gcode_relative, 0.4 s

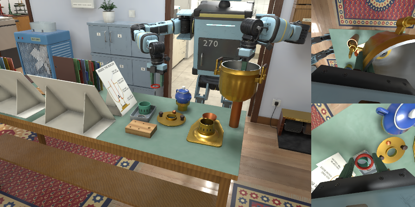R 455 -285 966, 0 1 -100, 23 97 1, 54. L 549 180 1113, 1 0 -100, 98 -21 1, 5. Base. Camera 1661 178 1458, -84 -33 -44, -37 93 0

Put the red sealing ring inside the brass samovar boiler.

T1 G91 G1 X4.1 Y10.8 Z5.0 A0.1 B0.2 C0.3 S48.0
T2 G91 G1 X0.0 Y0.0 Z0.0 A0.0 B0.0 C0.0 S0.0
